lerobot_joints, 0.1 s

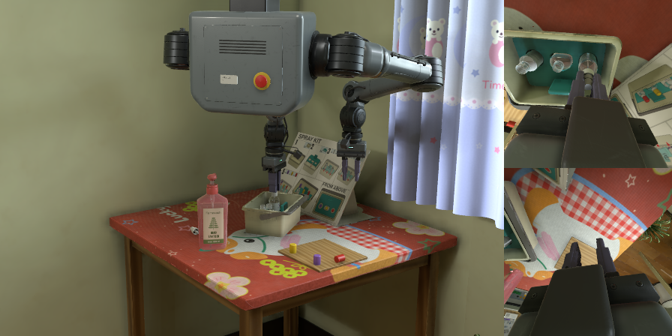R joints 77 37 -101 100 -74 -14 144, 443 -179 212, 1 0 -100, 15 -99 0, 29. L joints 81 14 -125 74 -52 1 -123, 503 116 126, 0 -1 -100, 99 -12 0, 15. Torso joints 570. Base. Camera -1818 -705 815, 90 35 -24, 37 -93 0
{"right_j1.pos": 76.8, "right_j2.pos": 36.8, "right_j3.pos": -100.5, "right_j4.pos": 100.5, "right_j5.pos": -73.6, "right_j6.pos": -13.9, "right_j7.pos": 144.0, "right_grip.pos": 31, "left_j1.pos": 81.3, "left_j2.pos": 13.8, "left_j3.pos": -124.7, "left_j4.pos": 74.4, "left_j5.pos": -52.0, "left_j6.pos": 1.1, "left_j7.pos": -123.3, "left_grip.pos": 16, "t1.pos": 570.2, "forward.pos": 0.0, "left.pos": 0.0, "turn_left.pos": 0.0}

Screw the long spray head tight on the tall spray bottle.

{"right_j1.pos": 76.9, "right_j2.pos": 37.0, "right_j3.pos": -100.5, "right_j4.pos": 101.1, "right_j5.pos": -73.8, "right_j6.pos": -13.9, "right_j7.pos": 144.4, "right_grip.pos": 31, "left_j1.pos": 82.7, "left_j2.pos": 11.1, "left_j3.pos": -131.9, "left_j4.pos": 74.7, "left_j5.pos": -46.5, "left_j6.pos": 3.5, "left_j7.pos": -144.7, "left_grip.pos": 0, "t1.pos": 568.4, "forward.pos": -0.1, "left.pos": 0.2, "turn_left.pos": 0.0}
